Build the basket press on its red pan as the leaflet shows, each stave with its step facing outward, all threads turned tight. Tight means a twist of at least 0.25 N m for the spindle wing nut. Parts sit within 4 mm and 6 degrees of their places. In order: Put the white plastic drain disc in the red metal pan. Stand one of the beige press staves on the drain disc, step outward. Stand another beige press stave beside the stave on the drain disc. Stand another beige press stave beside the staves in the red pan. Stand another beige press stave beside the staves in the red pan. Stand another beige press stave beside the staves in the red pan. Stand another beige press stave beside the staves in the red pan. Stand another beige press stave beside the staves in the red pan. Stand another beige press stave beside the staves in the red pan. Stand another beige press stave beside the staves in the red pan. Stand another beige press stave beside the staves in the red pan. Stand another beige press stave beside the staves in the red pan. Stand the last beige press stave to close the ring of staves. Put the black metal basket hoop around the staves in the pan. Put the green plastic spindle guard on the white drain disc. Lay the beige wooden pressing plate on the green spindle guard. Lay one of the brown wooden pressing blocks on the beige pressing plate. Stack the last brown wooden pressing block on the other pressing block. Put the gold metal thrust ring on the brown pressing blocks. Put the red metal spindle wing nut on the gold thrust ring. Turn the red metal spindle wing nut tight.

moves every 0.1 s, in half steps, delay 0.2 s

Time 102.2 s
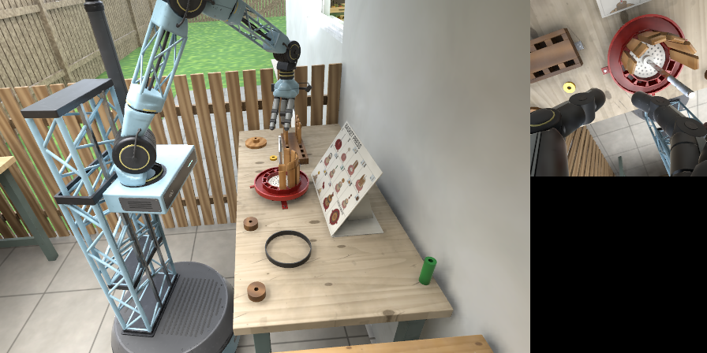C533 R511635576498600491478491403032t500471676i530623658m500526678r470621660e437510513

R501524604502420500500e549540535
R503528602502420500500e545542535
R501530602502420500500e543544539
R501528602502420500500e543546539
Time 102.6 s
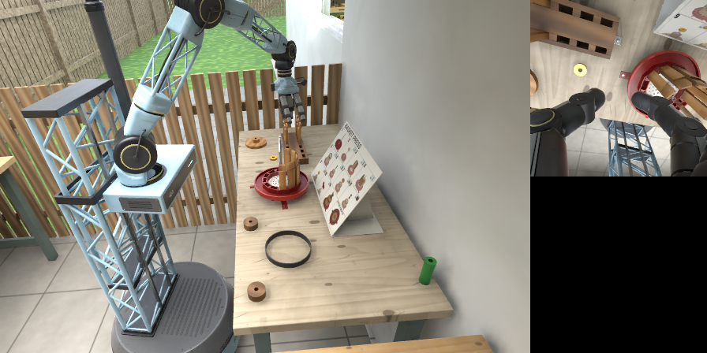C533 R512640599503600491536491407032t500471676i530624657m500526678r470624657e447518522

R503530600504420500500e545550539
R503534600504420500500e545556541
R503540598502422500500e543562543
R501542594502424500500e541564543
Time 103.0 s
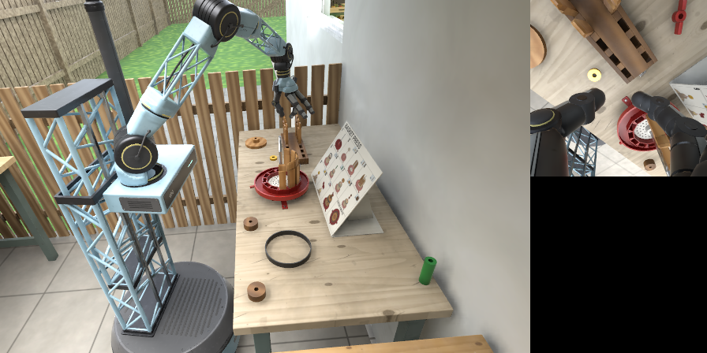C533 R513646621506600494583492444032t500471676i530624657m500526678r470625657e457528531

R500542576502434500500e535556535
R502540554504448498500e527544525
R501532532504464498500e518530511
R500522514502478500500
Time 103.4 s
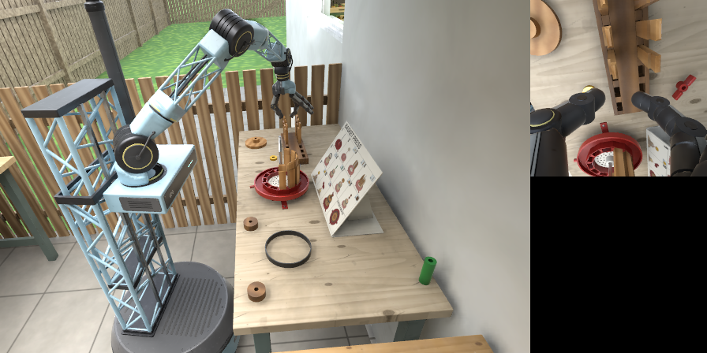C533 R513655639507600498599493493032t500471676i530624657m500526678r470625657e466542540

R500510504
hold
hold
R500500498
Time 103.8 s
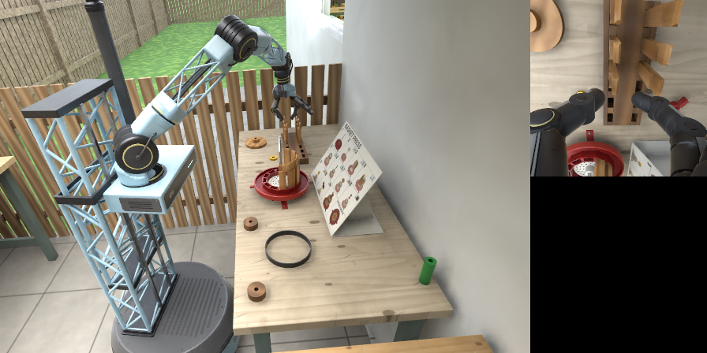C533 R514659642508600500599492507032t500471676i530624657m500526678r470625657e469547542

R500502498t500502500
R500510500t500505500m500496500
R500522500
R500538498t500505500
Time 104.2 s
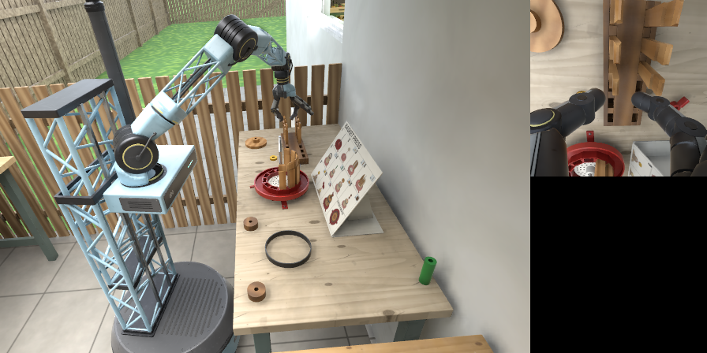C533 R514660642508600500599492507030t500473676i530624657m500526678r470625657e469547542

R498546498t500505500m500496500
R498538498t500505500m500496500
R500522498t500505500
R500508498t500505500m500496500
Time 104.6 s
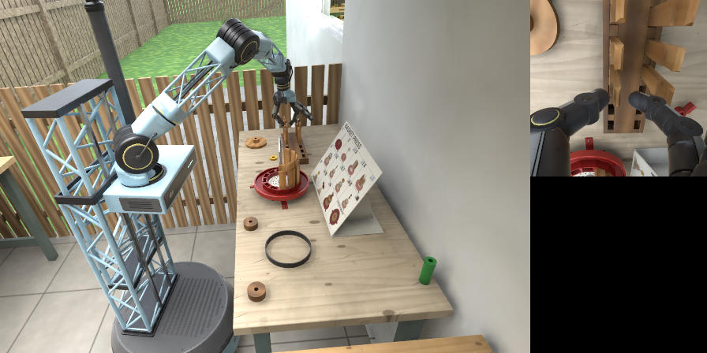C533 R513668642508600500599492507021t500478676i530624657m500522678r470625657e470549544

Rt500505500m500496500
R500500500t500505500
Rt500505500m500496500
Rt500505500m500496500
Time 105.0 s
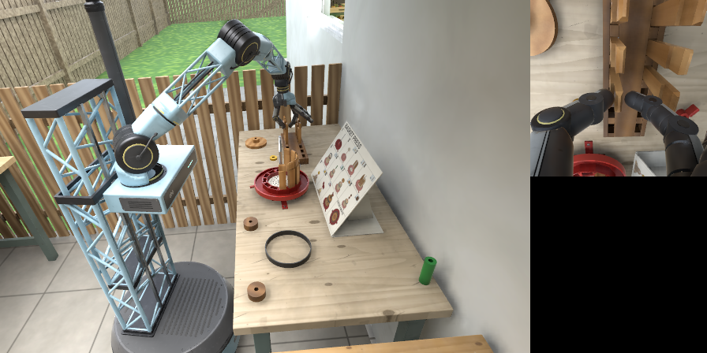C533 R513669642508600500599492507011t500483676i530624657m500517678r470625657e471551544

Rt500505500m500496500
Rt500502499i500499501m500496498r500499501
Rt500507496i500497503m500487494r500495504
Rt500512494i500494505m500480490r500493506
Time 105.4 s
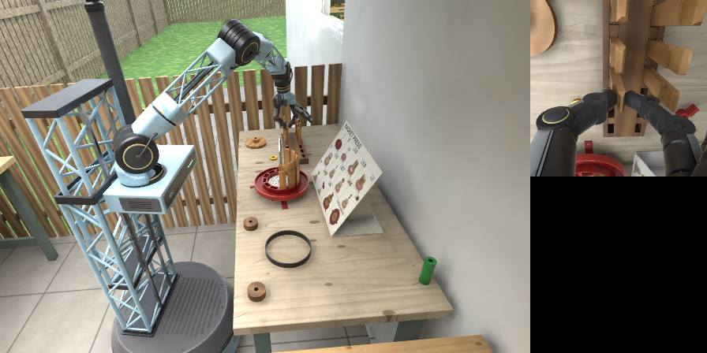C533 R513669642508600500599492507006t500487676i530624657m500516678r470625657e471551544

Rt500513494i500492506m500480491r500493506
Rt500513494i500492506m500480491r500492506
Ri500492506r500492506
R500496500i500492505r500492506
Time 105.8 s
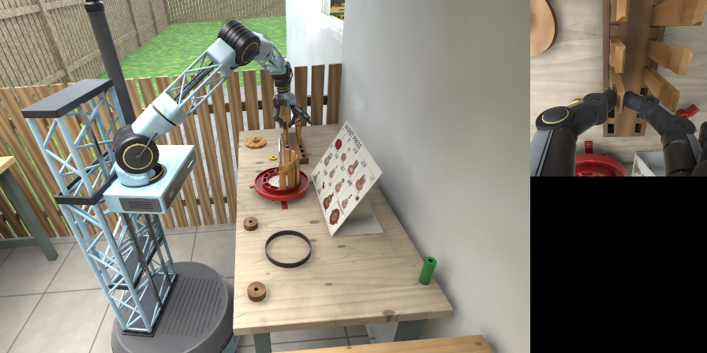C533 R513669642508600500599492507004t500487675i530618662m500514677r470618663e471551544

R500476500i500492505r500492505
R500452496i500492505r500492505
R495428474500508500500i500493504r500494504e483456467
R492418448500520500500i500493504r500493504e474438449
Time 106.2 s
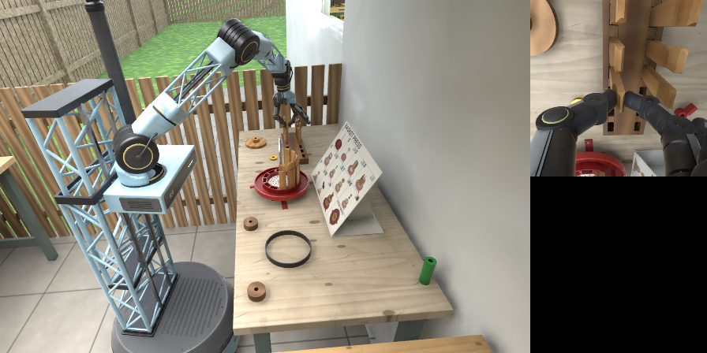C533 R514666642508600500599492507003t500487675i530609668m500514677r470608670e471550544

R488422418500540500500i500493504r500495503e462422439
R483436398500558500500r500498501e450418437
R483446388500568500500i500495503r500498501e444420438
R484452384498570502500i500495503
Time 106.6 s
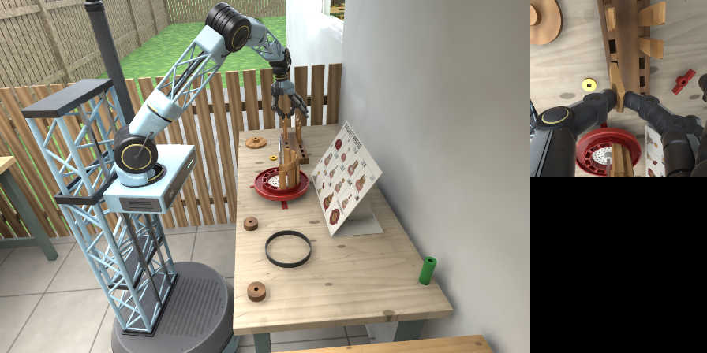C533 R511649626509600499597491479003t500487675i530600673m500514677r470601674e462532531

R484454382498570502500
R482456382498570502500
R480456383498572502500
R482458382498572502500e432450448
